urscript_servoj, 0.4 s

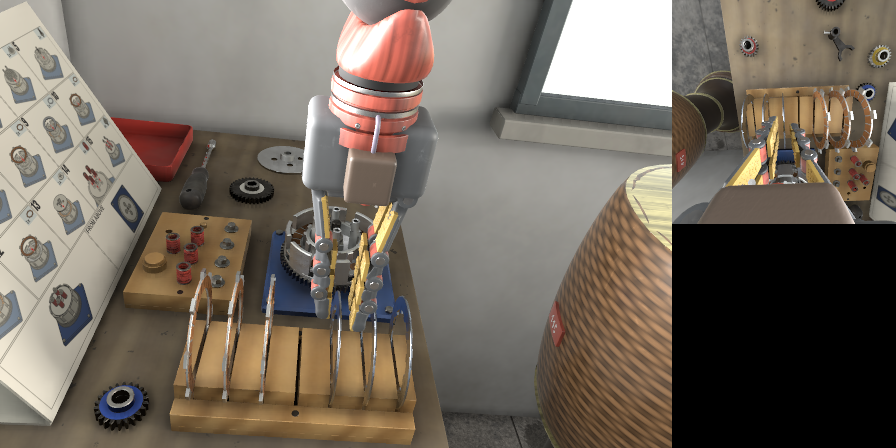R joints -24 6 37 103 0 33 -78, 464 193 944, 0 0 -100, 98 22 0, 18. Torso joints 261. Base. Camera 432 551 1256, 11 -83 -55, -97 -20 12
servoj([-0.4197, 0.1110, 0.6507, 1.8030, -0.0069, 0.5716, -1.3665])
rq_move(220)
set_torso([0.261])
set_base([0.000, 0.000, 0.0000])

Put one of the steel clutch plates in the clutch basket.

rq_move(255)
set_base([0.000, 0.000, -0.0001])
